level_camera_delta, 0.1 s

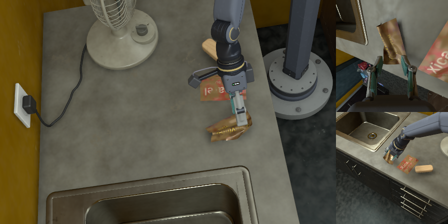R 18 1129 583, 9 88 -46, -16 47 87, 46. Camera 1171, -12 88 47, 99 14 0

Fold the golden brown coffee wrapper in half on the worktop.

R500505499
